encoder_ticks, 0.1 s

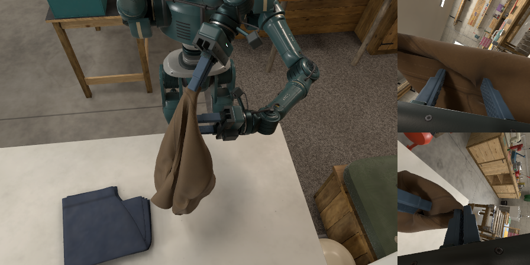R joints 139 -1 -115 64 -91 97 1, 569 -71 616, 63 -52 -58, 44 -38 81, 3. L joints 70 20 -62 73 -25 41 -158, 570 -78 475, 7 -98 16, -21 -17 -96, 58. Torso joints 501. Base. Camera 1025 -117 1086, -57 7 -82, 12 99 0
3625,2031,740,2778,1012,3147,2058,3,2843,2280,1342,2873,1759,2509,248,58,501,0,0,2048

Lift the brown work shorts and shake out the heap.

3625,2031,740,2779,1011,3148,2058,2,2843,2280,1342,2874,1759,2508,247,57,502,0,0,2048
